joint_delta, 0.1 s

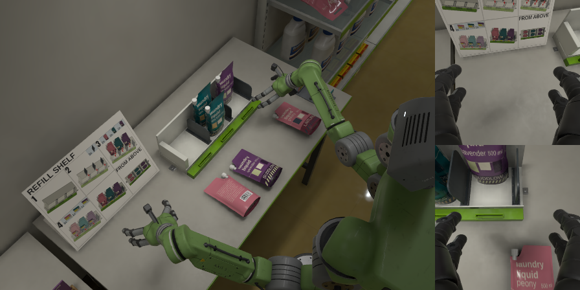R joints 28 -10 78 45 46 -94 92, 618 -398 952, 61 1 -79, 1 -100 -1, 124, tips 18 -70 147, 18 70 146, -18 70 146, -18 -70 146. L joints 28 -25 96 54 62 -108 91, 580 331 1063, 69 -16 -71, -23 -97 0, 124, tips 19 70 147, 18 -70 146, -18 -70 147, -18 70 146. Torso joints 681. Base. Camera 118 605 2195, 34 -45 -83, -80 -60 0

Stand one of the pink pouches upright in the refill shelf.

R527536528420518334559499t500501500i500499500m500500500r500501500 L500500499500499501500501t500500500 B500500500
